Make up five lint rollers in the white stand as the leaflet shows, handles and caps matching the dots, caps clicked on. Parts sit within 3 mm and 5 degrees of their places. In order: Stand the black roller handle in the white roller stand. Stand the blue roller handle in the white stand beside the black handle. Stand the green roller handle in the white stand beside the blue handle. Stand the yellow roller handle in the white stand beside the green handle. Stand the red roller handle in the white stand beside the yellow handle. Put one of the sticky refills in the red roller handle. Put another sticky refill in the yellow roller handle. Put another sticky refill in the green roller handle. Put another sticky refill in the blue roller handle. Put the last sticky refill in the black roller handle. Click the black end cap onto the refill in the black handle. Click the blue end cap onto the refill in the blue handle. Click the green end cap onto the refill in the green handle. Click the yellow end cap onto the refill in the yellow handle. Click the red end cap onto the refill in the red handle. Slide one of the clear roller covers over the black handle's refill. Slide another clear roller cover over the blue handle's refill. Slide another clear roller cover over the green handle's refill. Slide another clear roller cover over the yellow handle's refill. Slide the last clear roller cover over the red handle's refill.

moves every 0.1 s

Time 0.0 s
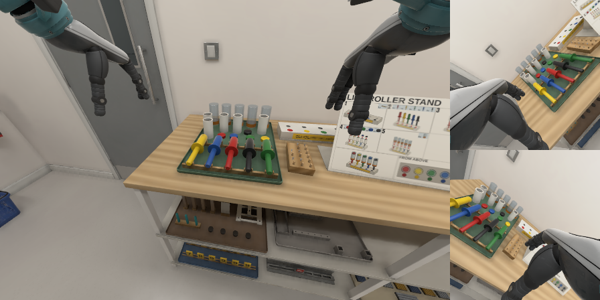C535 R554525315500600500529500596096t515488623i521606624m504606625e604503252 L446525333500600500472500404096t515512623i521394624m504394625e385519283 E517535

hold
R500498500 L500498500
R500494499e499497501 L500494499e501499503
R500488498e499493500 L500488498e502496504
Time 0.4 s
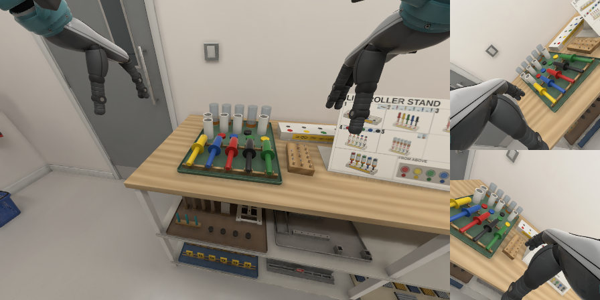C535 R554525315500600500529500596096t515488623i521606624m504606625e604504253 L446525334500600500472500404096t515512623i521394624m504394625e386520284 E517535

R499483498e498488499 L499484498e502490503
R499480499e497484498 L499479499e503485502
R499475500501500500500e495480497 L500475500501500500500e504481502
R500471500e494479496 L500472500e506480503
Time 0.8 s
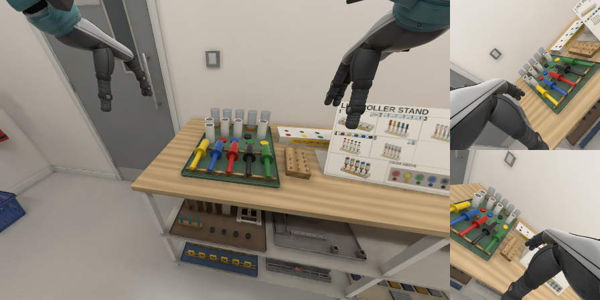C535 R555524319500600501529499596096t515488623i521606624m504606625e603506256 L447524337500600501472501404096t515512623i521394624m504394625e388523290 E517535

R500476500e495481497 L500476500e505482502
R500480500e496482497 L500480500e503483500
R500482500e497482497 L500482500e502483499
R500480500e497481496 L500480499e502482499
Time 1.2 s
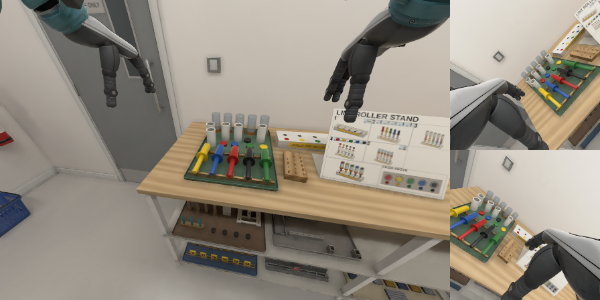C535 R556523322500600501529499596096t515488623i521606624m504606625e603507258 L448523341500600501471501404096t515512623i521394624m504394625e391524293 E517535

R500480500e497481496 L500480500e502482499
R500480500e496481497 L500479501e503482500
R500481500e497482497 L501480501e503482500
R500481500e497481497 L500481500e502482499
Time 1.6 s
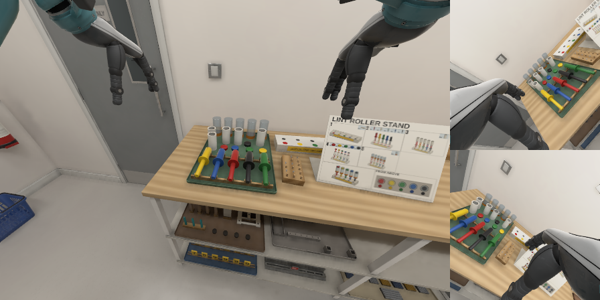C535 R557523325500600501529499596096t515488623i521606624m504606625e602507260 L449523344500600501472501404096t515512623i521394624m504394625e393524296 E517535

R500480500e497480497 L500480500e502482499
R500479501e496479497 L500479500e503481500
R501480501e497480497 L500480500e503482500
R501481500e497481497 L500481501e502482500
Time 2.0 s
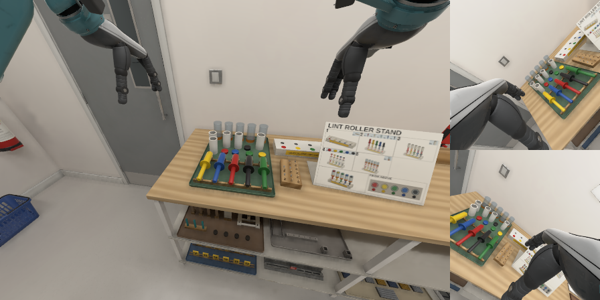C535 R558523328500600501529499596096t515488623i521606624m504606625e602508261 L450524347500600501472501404096t515512623i521394624m504394625e395526299 E517535

R500480500e497481498 L500481501e503482500
R500479501e496480498 L500480500e504482501
R500481501e497481498 L500480500e503483501
R500481500e497481498 L501481501e504483501
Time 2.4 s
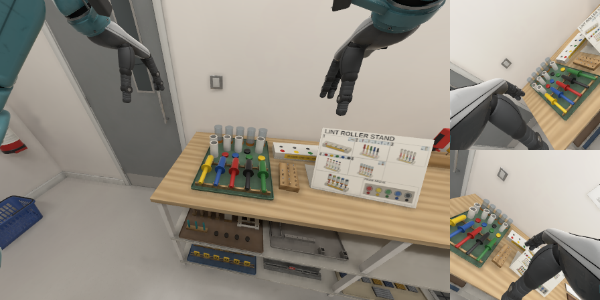C535 R559524331500600501529499596096t515488623i521606624m504606625e601507263 L450524349500600501472501404096t515512623i521394624m504394625e397526302 E517535

R500482500e497482498 L501482501499500500500e504484501
R500484501499500500500e498484499 L500484500e503486501
R500485501e499483499 L500485500e502486501
R500486501e501483498 L500487501e501487500
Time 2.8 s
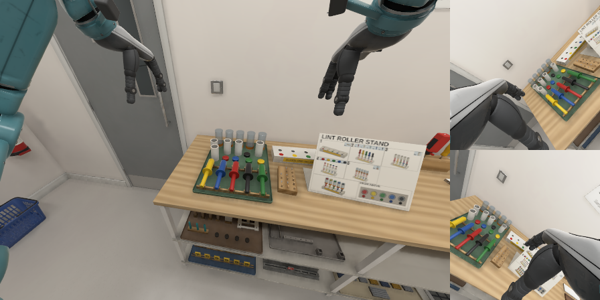C535 R560525333500600500528500596096t515488623i521606624m504606625e601509264 L451525352500600500472500404096t515512623i521394624m504394625e399529304 E517535

R501492500 L500491501e503492502
R501497500 Le503501503
hold
R500499501
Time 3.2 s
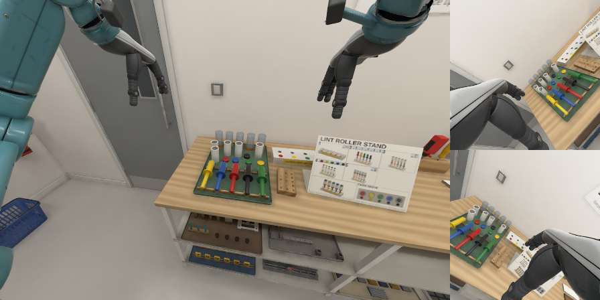C535 R560527334500600500529500596096t515488623i521606624m504606625e601509264 L451527353500600500472500404096t515512623i521394624m504394625e400530306 E517535

hold
hold
hold
B501499504
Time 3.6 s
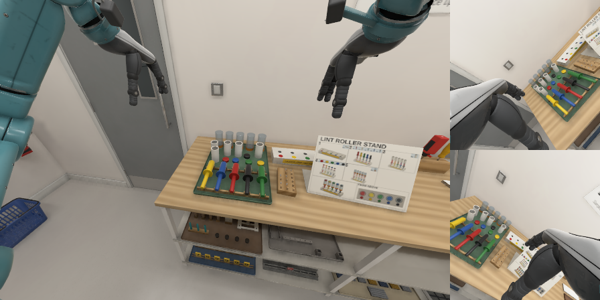C535 R560526334500600500529500596096t515488623i521606624m504606625e601509265 L451526353500600500472500404096t515512623i521394624m504394625e400530306 E517535

B504497511
B507495520
B510493529
B513491538
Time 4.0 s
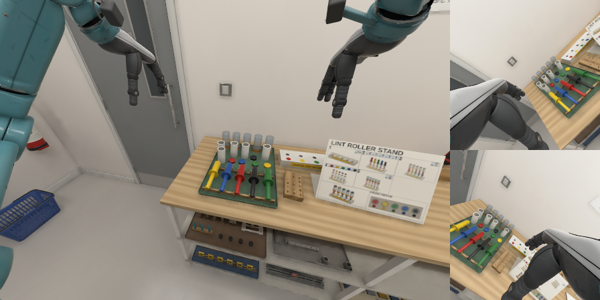C535 R560526334500600500529500596096t515488623i521606624m504606625e601509265 L451526353500600500472500404096t515512623i521394624m504394625e400530306 E517535

B515490545
B518488552
B520487559
B522485565
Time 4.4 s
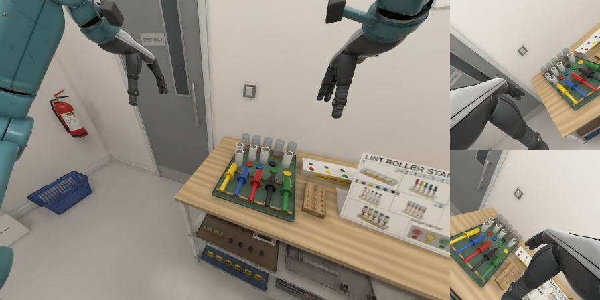C535 R560526334500600500529500596096t515488623i521606624m504606625e601509261 L451526353500600500472500404096t515512623i521394624m504394625e401530308 E517535

B524484569
B526484573
B527483576
B527483579
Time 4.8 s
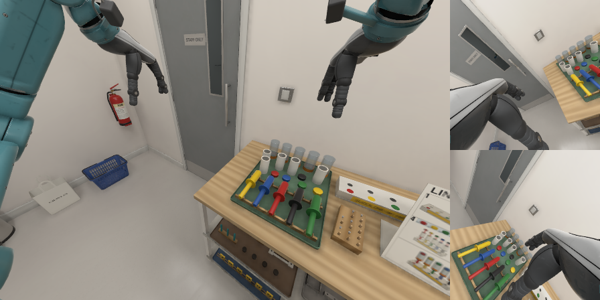C535 R560526334500600500529500596096t515488623i521606624m504606625e601509265 L451526353500600500472500404096t515512623i521394624m504394625e400530306 E517535

B528483580
B528482580
B527482579
B527483578
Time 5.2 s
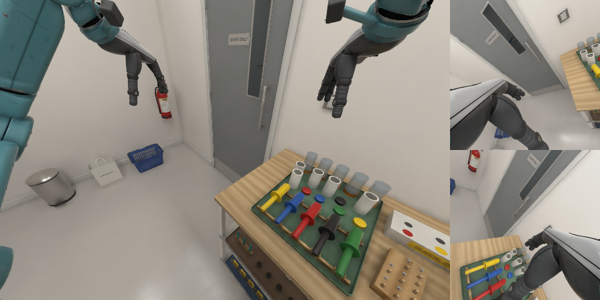C535 R560526334500600500529500596096t515488623i521606624m504606625e601509265 L451526353500600500472500404096t515512623i521394624m504394625e400530306 E517535

B526484575
B525484572
B523485567
B521486562
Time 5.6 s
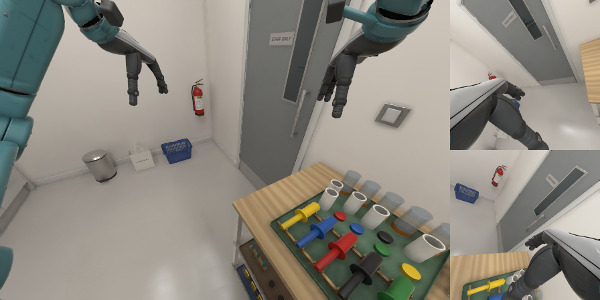C535 R560526334500600500529500596096t515488623i521606624m504606625e601509261 L451526353500600500472500404096t515512623i521394624m504394625e401530307 E517535

B519487556
B517489549
B514491541
B511492533
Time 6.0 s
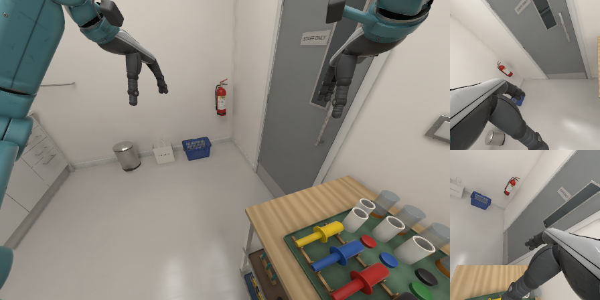C535 R560526334500600500529500596096t515488623i521606624m504606625e601509263 L451527353500600500472500404096t515512623i521394624m504394625e400530306 E517535

B508494525
B506496517
B503498508
hold
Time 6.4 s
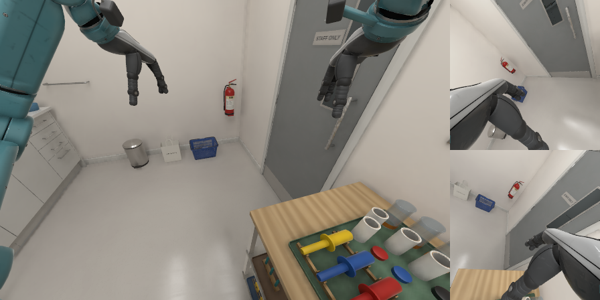C535 R560526334500600500529500596096t515488623i521606624m504606625e601509264 L451526353500600500472500404096t515512623i521394624m504394625e400530306 E517535

hold
hold
hold
hold
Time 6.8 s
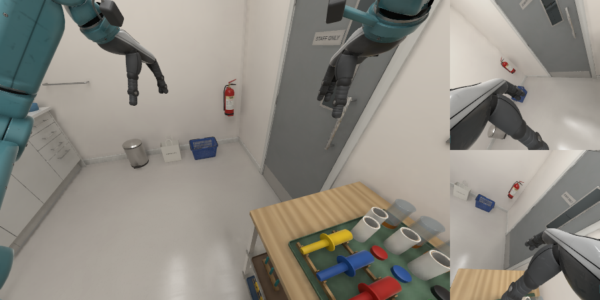C535 R560526334500600500529500596096t515488623i521606624m504606625e601509265 L451526353500600500472500404096t515512623i521394624m504394625e400530306 E517535

E497500
E481503
E454507
E421512
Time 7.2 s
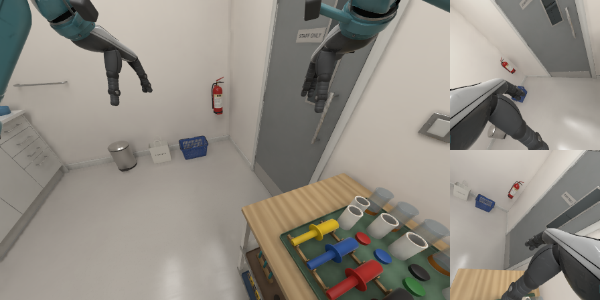C536 R547526340500600500517500598096t515488623i521606624m504606625e596509276 L437526346500600500483500402096t515512623i521394624m504394625e392530294 E510536

E391516
E368520
E354522
E350522
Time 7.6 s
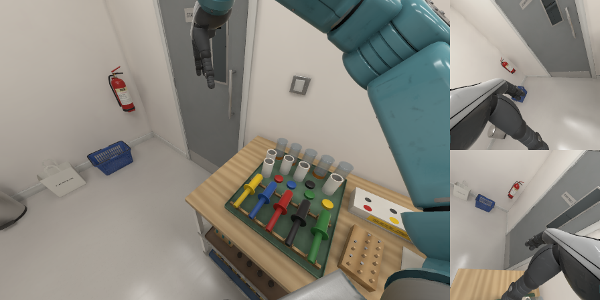C540 R479524348500600500461500592096t515488623i521606624m504606625e555507320 L383524293500600500539500408096t515512623i521394624m504394625e374528224 E477541

E357521
E374519
E400515
E433510
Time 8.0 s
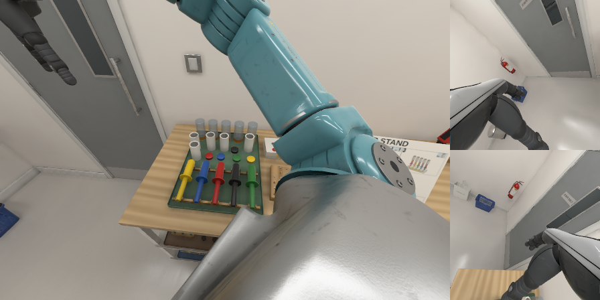C545 R421522321500600500420500560096t515488623i521606624m504606625e501505335 L367522225500600500580500441096t515512623i521394624m504394625e394526161 E447545

hold
hold
hold
hold
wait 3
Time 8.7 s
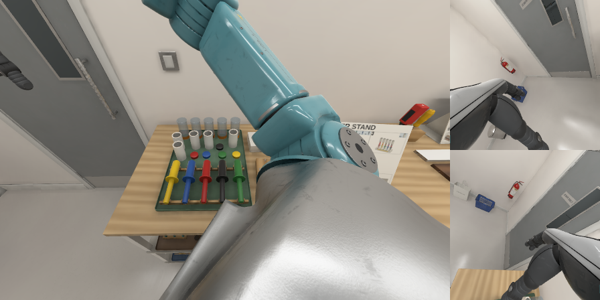C546 R414522314500600500415500553096t515488623i521606624m504606625e492505335 L368522214500600500585500447096t515512623i521394624m504394625e400526152 E442546

hold
R499503497498499500500
R497507491494498500500
R495512485489498501500
R493516479485497501500e497510504
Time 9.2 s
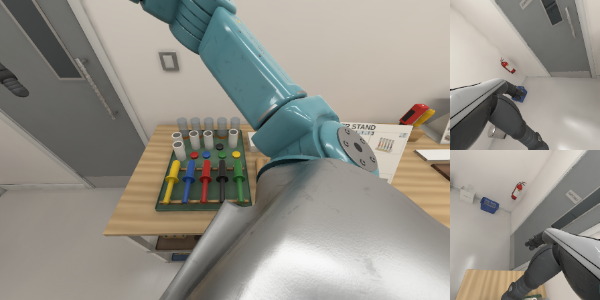C546 R413525310499600492414504551096t515488623i521606624m504606625e491507336 L368522214500600500585500447096t515512623i521394624m504394625e400526152 E442546

R493518473480496500500e496514505
R493519466475496500500e495519506
R494519460470497500500e496523508
R496516455465498498500e495528508
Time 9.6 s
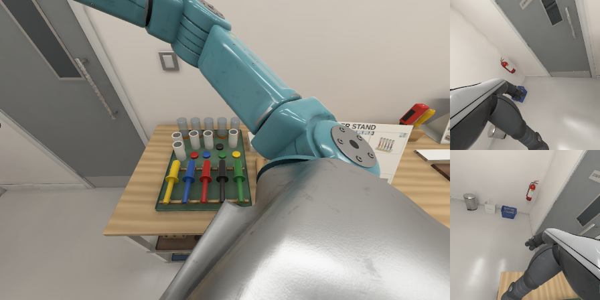C546 R410532297501593464412518543096t515488623i521606624m504606625e489515339 L368522214500600500585500447096t515512623i521394624m504394625e400526152 E442546

R499510453459499496500e495531508
R501503453454501494500e498534509
R503493456450504490500e499536508
R504483463447505486500e500539507
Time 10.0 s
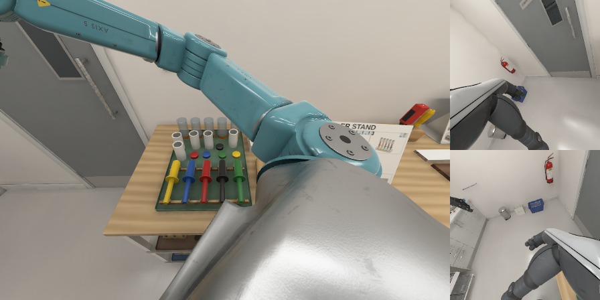C546 R411532273506547412415549520096t515488623i521606624m504606625e488528342 L368522214500600500585500447096t515512623i521394624m504394625e400526152 E442546

R503475474446505483500e501538505
R502468486446505479500e503534504
R500464499447505476500e506531504
R497464511448504473500e507531503
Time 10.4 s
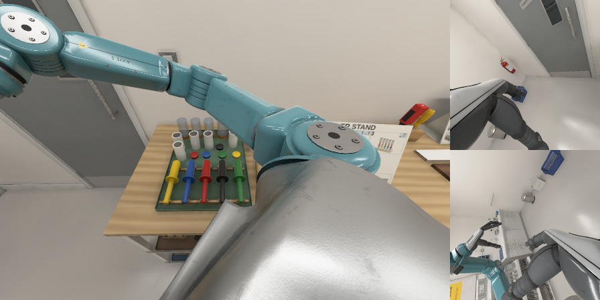C546 R412519265503479402431571483096t515488623i521606624m504606625e489543344 L368522214500600500585500447096t515512623i521394624m504394625e400526152 E442546

R492466523449503471500e506529501
R487472533448502469500e506528500
R483481542447500467500e509528500
R479492550447499465500e509528499
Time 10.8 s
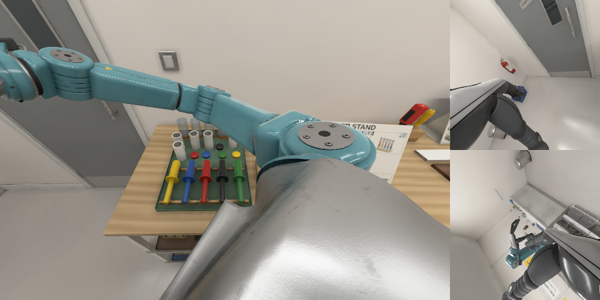C546 R407503277476422442461562432096t515488623i521606624m504606625e492554344 L368522214500600500585500447096t515512623i521394624m504394625e400526152 E442546

R475505555447498463500e511528499
R474520555447497462500e512528498
R475534553448495462500e513527497
R478546548448494462500e514527496
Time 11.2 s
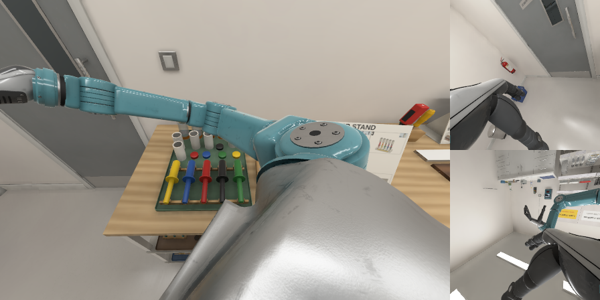C546 R393510305427432509487501401096t515488623i521606624m504606625e497565344 L368522214500600500585500447096t515512623i521394624m504394625e400526152 E442546

R482556541449493462500e514525496
R486564532450492463500e514523496
R490568525452492463500
R495569519455493464500
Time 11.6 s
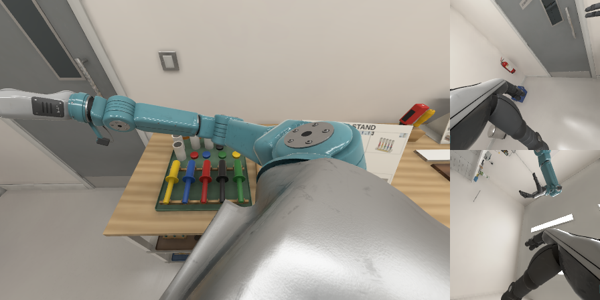C546 R385539321404498526480441422096t515488623i521606624m504606625e504574342 L368522214500600500585500447096t515512623i521394624m504394625e400526152 E442546

R500567514457494465500e512514497
R505564509460494466500e510511497
R509559503462493468500e509508499
R514552498464493470500e508506500
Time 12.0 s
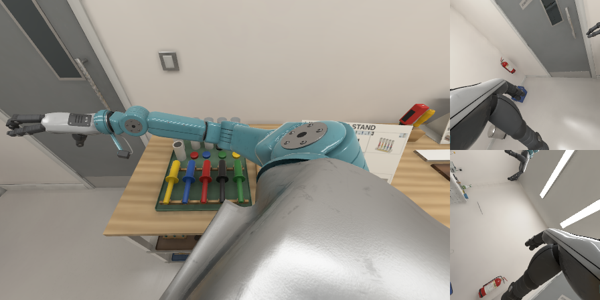C546 R388569324416554501450423462096t515488623i521606624m504606625e508579342 L368522214500600500585500447096t515512623i521394624m504394625e400526152 E442546

R518545495467493472500e508505500
R521538492469493474500e508504499
R523534490470493475500e507506498
R525530491472493477500
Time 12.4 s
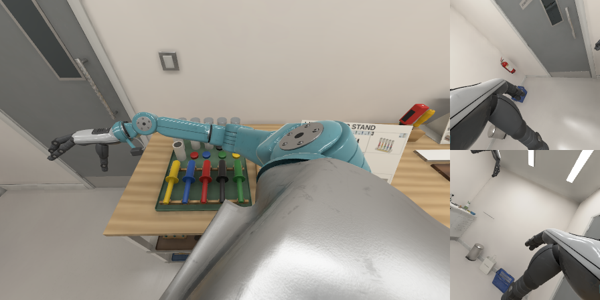C546 R397587319444574462423437489096t515488623i521606624m504606625e512582341 L368522214500600500585500447096t515512623i521394624m504394625e400526152 E442546

R525527493475493479500
R524523495479493482500e506508496
R521519496482494486500e504509494
R518516496486495489500e504508495
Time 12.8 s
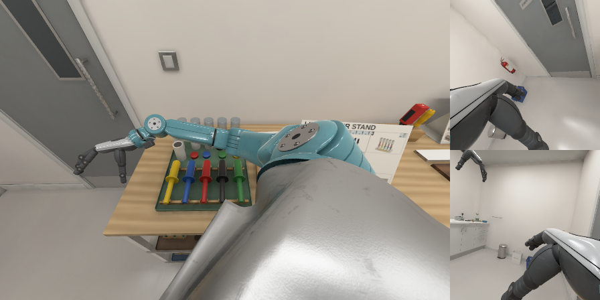C546 R408597315469568434410457499096t515488623i521606624m504606625e515585339 L368522214500600500585500447096t515512623i521394624m504394625e400526152 E442546

R515512497489496491500e503506497
R512508499492497493500e502504498
R508505499495498496500e501503498
R504502500498499498500
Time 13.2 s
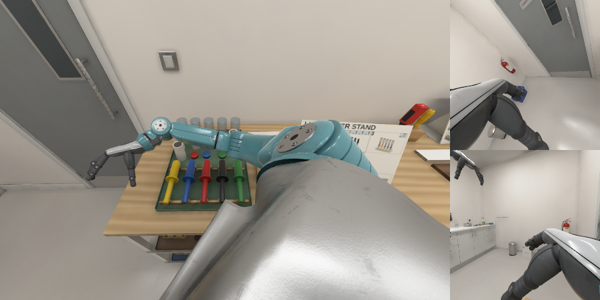C546 R414600314479562424406467499096t515488623i521606624m504606625e516587338 L368522214500600500585500447096t515512623i521394624m504394625e400526152 E442546

hold
hold
R500500500500500500500
R500500500
R503500502t500501500i500499500
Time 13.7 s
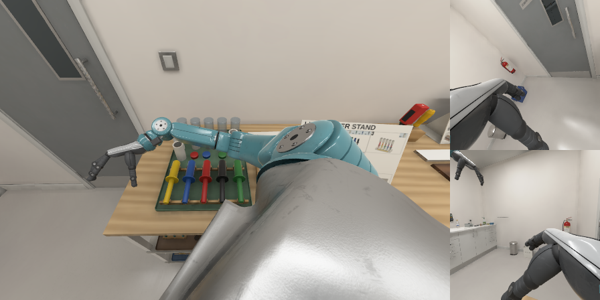C546 R415600314480562424405468499096t515488623i521606624m504606625e516587338 L368522214500600500585500447096t515512623i521394624m504394625e400526152 E442546

R513500507t500506502i500496501m500498500
R524499512t500503501i500498501m500497500
R534499517500499499500i500498501m500496500
R540500520500499498500t500503500i500496500m500497500
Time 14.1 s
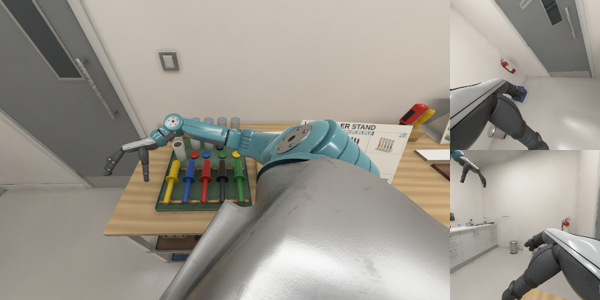C546 R426600320480562424405468499096t515491624i521603625m504603625e525586341 L368522214500600500585500447096t515512623i521394624m504394625e400526152 E442546

R543500521t500503501i500497501m500499500
R543500520499500498500t500511502i500493501m500497500
R543500520t500502500i500498500m500497500
R543500520500499498500t500502499i500497499m500495500
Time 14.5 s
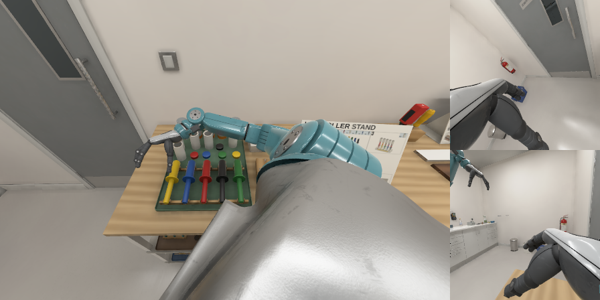C546 R442600328481562424405470499084t515499626i521596626m504600625e541583343 L368522214500600500585500447096t515512623i521394624m504394625e400526152 E442546

R542500521500499498500t500499499i500499499m500495500e533483504
R542500521500500498500t500502499i500497499m500495500
R542500521499500498500t500504500i500496500m500495500
R543501520499499498500t500504500i500495500m500495500
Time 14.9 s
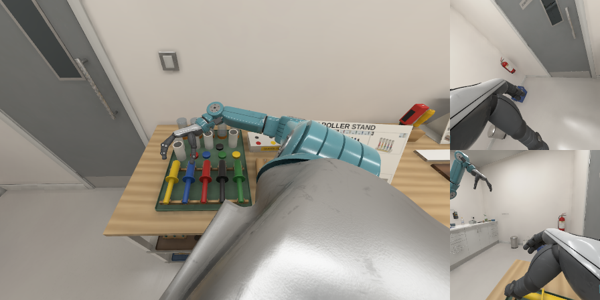C546 R462600338483563424404473499077t515501624i521593625m504594625e555576344 L368522214500600500585500447096t515512623i521394624m504394625e400526152 E442546

R543501520500499498500t500505500i500496500m500495500
R543501521500499498500i500495500m500495500
R542502521500499498500t500504500i500496500m500495500
R542507520500500497500t500504500i500495500m500495500e517483499
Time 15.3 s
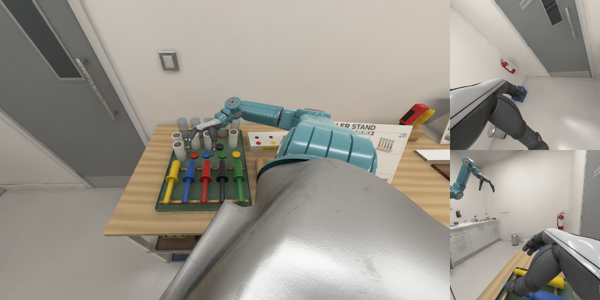C546 R481601347485563424403475499067t515505624i521587625m504587625e565569343 L368522214500600500585500447096t515512623i521394624m504394625e400526152 E442546

R540515519t500504500i500496500m500495500e513489498
R536524517500499498500t500504500i500495500m500495500
R529533513499499498500t500504500i500496500m500496500
R521540510500500498500t500504500i500495500m500495500
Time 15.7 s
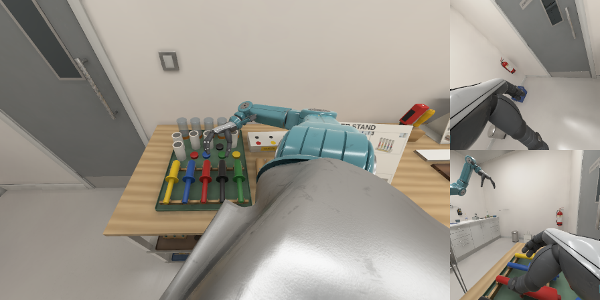C546 R495612353487563424402478499057t515510625i521581625m504582625e568568342 L368522214500600500585500447096t515512623i521394624m504394625e400526152 E442546

R514546507500500498500t500504500
R508545503500499498500t500504500
R503537501t500507500i500495500m500498500
R501526501t499500500i501500500m499500500
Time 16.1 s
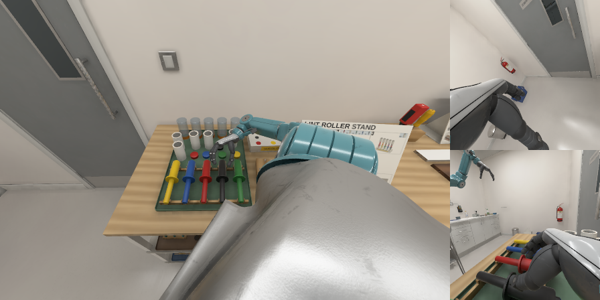C546 R498629355488563423402479498047t515516625i521577625m504578625e562578340 L368522214500600500585500447096t515512623i521394624m504394625e400526152 E442546

R501514500t499500500i500501500m499500500
Rt500499500m500501500
hold
hold
R500508500501500499500
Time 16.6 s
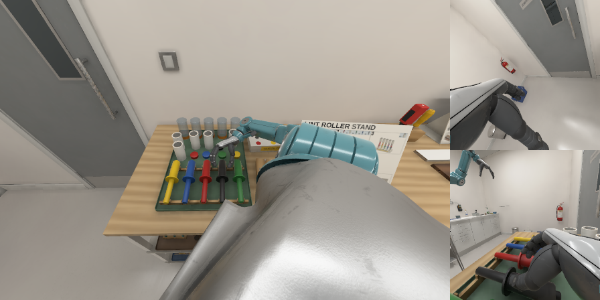C546 R498631355488564424402480498049t515515625i521579625m504579625e560580339 L368522214500600500585500447096t515512623i521394624m504394625e400526152 E442546

R501518500
R501524500
R501527500
R500523500
